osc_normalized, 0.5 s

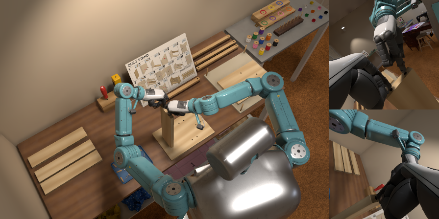R 433 113 1208, 31 19 -93, 50 80 32, 0, tips 21 44 81, 17 47 124, 6 44 74. L 485 131 1207, -11 -32 -94, 5 94 -32, 0, tips 21 -44 80, 17 -48 125, 6 -44 74. Base. Camera -207 349 2397, 48 -16 -86, -34 -94 -2

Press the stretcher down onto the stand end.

[0.018, 0.012, -0.055, 0.000, 0.000, 0.000, 1.00, 0.000, 0.000, 0.000, 0.000, 0.000, 0.000, 0.000, 0.000, 0.000, 0.007, -0.004, -0.059, 0.000, 0.000, 0.000, 1.00, 0.000, 0.000, 0.000, 0.000, 0.000, 0.000, 0.000, 0.000, 0.000, 0.000, 0.000, 0.000]
